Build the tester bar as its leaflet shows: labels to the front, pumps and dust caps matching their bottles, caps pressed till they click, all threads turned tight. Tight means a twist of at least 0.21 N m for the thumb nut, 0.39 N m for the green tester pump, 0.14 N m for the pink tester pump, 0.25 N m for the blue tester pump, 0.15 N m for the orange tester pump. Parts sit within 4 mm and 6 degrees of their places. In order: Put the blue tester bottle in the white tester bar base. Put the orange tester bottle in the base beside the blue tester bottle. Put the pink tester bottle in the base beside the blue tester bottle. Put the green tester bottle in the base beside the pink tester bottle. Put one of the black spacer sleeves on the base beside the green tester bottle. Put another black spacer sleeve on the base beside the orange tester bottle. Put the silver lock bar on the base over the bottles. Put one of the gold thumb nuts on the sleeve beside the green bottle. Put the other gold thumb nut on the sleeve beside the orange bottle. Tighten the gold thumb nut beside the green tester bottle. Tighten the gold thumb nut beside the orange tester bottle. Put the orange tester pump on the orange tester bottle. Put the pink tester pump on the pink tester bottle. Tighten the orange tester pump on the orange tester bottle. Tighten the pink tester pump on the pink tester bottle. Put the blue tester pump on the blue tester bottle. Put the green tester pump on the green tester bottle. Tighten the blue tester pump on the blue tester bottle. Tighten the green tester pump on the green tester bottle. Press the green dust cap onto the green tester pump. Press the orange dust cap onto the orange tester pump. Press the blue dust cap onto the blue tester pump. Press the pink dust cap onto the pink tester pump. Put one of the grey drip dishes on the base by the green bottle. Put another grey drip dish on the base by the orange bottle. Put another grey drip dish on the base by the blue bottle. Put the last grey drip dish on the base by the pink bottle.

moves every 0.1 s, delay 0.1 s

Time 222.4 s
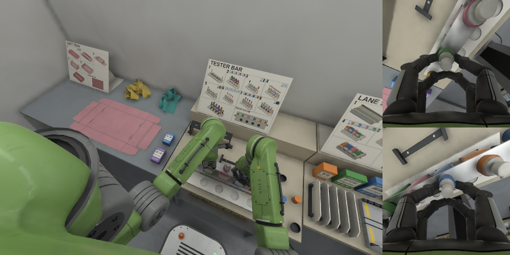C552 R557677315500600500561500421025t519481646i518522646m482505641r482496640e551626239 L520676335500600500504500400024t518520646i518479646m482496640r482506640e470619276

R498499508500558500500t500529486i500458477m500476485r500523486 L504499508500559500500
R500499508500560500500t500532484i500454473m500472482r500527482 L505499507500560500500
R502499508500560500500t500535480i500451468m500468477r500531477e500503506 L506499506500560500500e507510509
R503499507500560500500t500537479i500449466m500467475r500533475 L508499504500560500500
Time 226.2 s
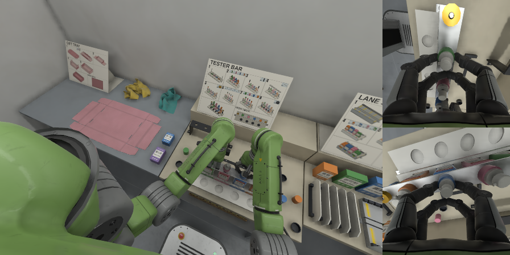C552 R563676322500600500420500560025t519481646i518521646m482505641r482496641e553635248 L529676333500600500535500594024t521520646i518479647m482497640r482506641e475632280

hold
Li501551465r500467477
Li501551465
L499499499500502500500i502551465
L499499498500505500500i502551465
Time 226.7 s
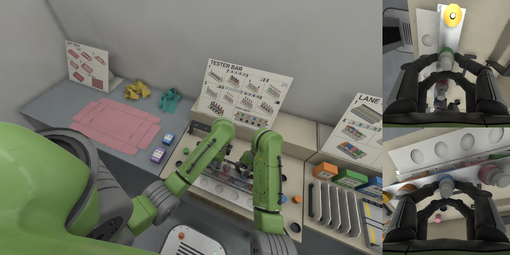C552 R564676322500600500420500560025t519481646i518521646m482505641r482496641e553635248 L529676333500600500532500595024t521520646i518479647m482497640r482506641e476632280

Rt500530485i499457475m500474483r500525484 L498499497500509500500i502551464
Rt500524490i499465483m500482490r500518491 L498499497500511500500i502551464
Rt500518493i499473489m500490495r500510496 L498499497500512500500i502551464
Ri499473489 L498499497501512500500i502551464
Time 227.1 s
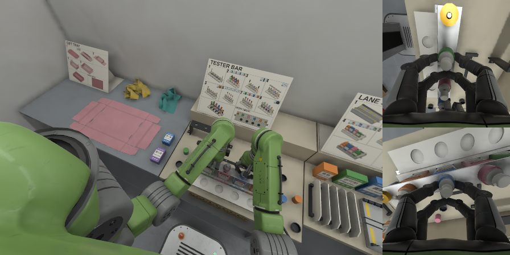C552 R563676322500600500420500560025t519480646i518522646m482506642r482496642e553635248 L528676333500600500541500591024t521520646i518479647m482497641r482506641e475632280

Ri499473489 L498499497501512501500t496463478i503551464
Ri499474489m500489495 L498499497500510501500i503551464
L499499498500509500500i503551464
Li503550465
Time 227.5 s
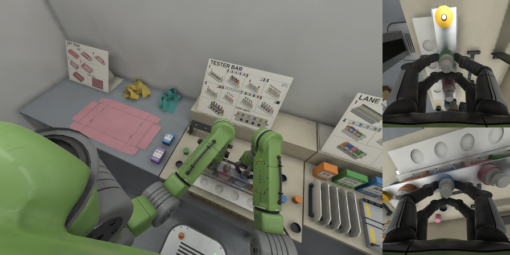C552 R564676322500600500420500560026t519480647i518521647m482506642r482495642e553635248 L528676332500600500551500586023t520520646i518480646m482497641r482506641e475632279

Rt500522491i499470486m500485492r500514492 Lt498463479i503550465
Rt500526489i499465483m500480489r500518489 Li503550465
Rt500529487i499461480m500477486r500522486 Li503550465
R499499498500502500500t500533483i499456474m500472481r500527481 Li503550465
R500499498500507500500t500535481i499453470m500469478r500530478 Li503550465
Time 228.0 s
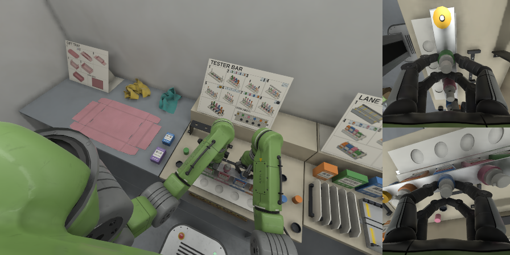C552 R564676322500600500420500560025t519480647i518521647m482506642r482496641e553635248 L528676333500600500554500584023t519519646i518480646m482497641r482506641e475633279

R501500497500513500500i499453471m500470478r500529479 Li504550465
R501499497501516500500i499454472m500470479 Li504550465
R501499496501517500500 Li504550465
R501499496500517500500t500534482i499455472m500471480r500528480 Li504550465
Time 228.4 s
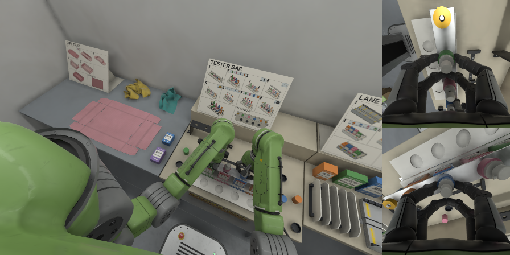C552 R564676321500600500432500573025t518480647i518521646m482506642r482496641e553636248 L528676333500600500554500584023t519519646i518480646m482497641r482506641e475633279

R501500497500518500500 Li504550465
R501500497500518500500 Li504550465
R501499496500517500500t501533482i499456473r500528481 Li504550465
R501499496500517500500 Li504550465
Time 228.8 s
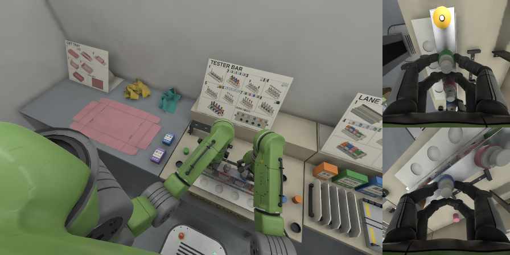C552 R565676320501600500451500587025t518480647i518521646m482506642r482496641e553637247 L528676333500600500554500584023t519519646i518480646m482497641r482506641e475633279

R501499496500518500500i499455473 Li504550465
R501499496500518500500t501534482i499455472r500528480 Li504550465
R501499497500516500500i499454472m500470479r500529480 Li504550465
R501499497500513500500i499454472 Li504550465
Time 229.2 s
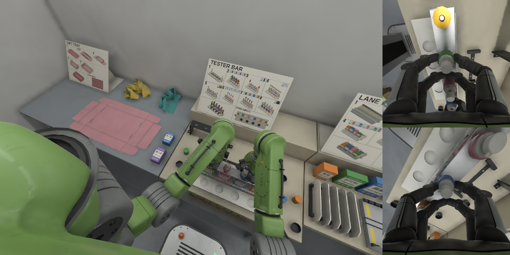C552 R565676319501600500473500596025t517480646i518521646m482506642r482496641e554638247 L528676333500600500554500584023t519519646i518480646m482497641r482506641e475633279

R500499497501509500500i498454472 Li504550465
R500499499500498500500i498454472m500471479 L500499499500500500500i504550465
Ri498454472 Li504550465
Ri498454472 Li504550465
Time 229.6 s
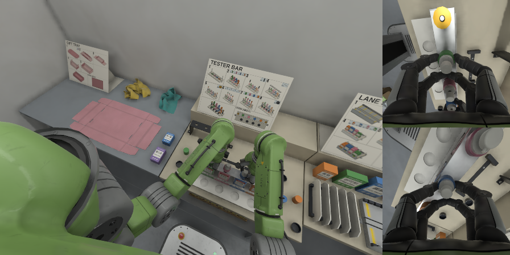C552 R565676319500600500477501597025t517480646i518521646m482506642r482496641e554638247 L528676333500600500553500585023t519519646i518480646m482497641r482506641e475633279

Ri498454472 Li504550465
Ri498454472 Li504550465
R500499498500502500500i498454472r500528480 Li505550465
R500499497500508500500i498455472m500471480 Li505550465
R500499496501514500500i498455472e500499499 Li505550465
R500499497501513500500t502533482i497455472e500499498 Li505550465
